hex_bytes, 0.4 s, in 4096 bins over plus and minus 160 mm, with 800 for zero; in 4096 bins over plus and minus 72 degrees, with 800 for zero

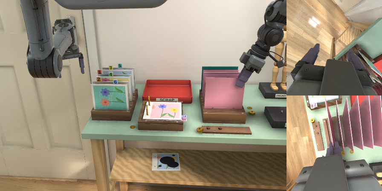R 358 444 1023, -41 91 5, 11 0 99, 5. L -352 452 1235, 0 100 0, 92 0 39, 94. Base. Camera 599, -2 43 90, 100 4 0

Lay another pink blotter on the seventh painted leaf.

9ED7906D883B8AB90CFFE800800800800800800000800800800
